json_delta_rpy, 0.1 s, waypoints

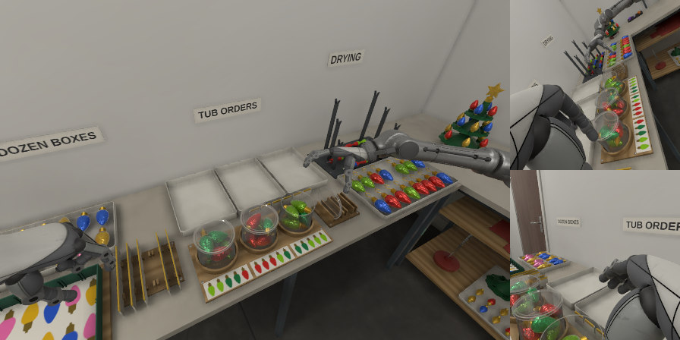R 653 -141 196, -14 65 -74, 84 47 26, 104, tips 7 -24 126, 25 126 126, 7 127 127, -11 127 123. L 522 480 312, 6 -16 -98, -36 92 -17, 28, tips 14 -21 134, 17 -81 136, 7 -47 80, -11 -44 71. Base. Camera 240 332 685, 70 -36 -62, -45 -89 2

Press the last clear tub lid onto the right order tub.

{"right": {"position": {"x": -4.9, "y": -87.2, "z": -28.0}, "rotation": {"roll": 19.3, "pitch": 18.0, "yaw": -13.0}, "thumb": {"thumb_x": 0.0, "thumb_y": -0.1, "thumb_z": -0.7}, "index": {"index_x": 0.2, "index_y": 0.4, "index_z": -0.1}, "ring": {"ring_x": -0.5, "ring_y": -1.4, "ring_z": 0.7}}, "left": {"position": {"x": -0.1, "y": 0.1, "z": -0.2}, "rotation": {"roll": 0.1, "pitch": 0.0, "yaw": -0.3}, "thumb": {"thumb_x": -0.6, "thumb_y": -0.5, "thumb_z": 0.0}, "middle": {"middle_x": 0.0, "middle_y": 0.0, "middle_z": -0.6}, "ring": {"ring_x": 0.0, "ring_y": -0.1, "ring_z": -1.1}}, "base": {"forward": 0.3, "left": 0.0, "turn_left": 0.0}}
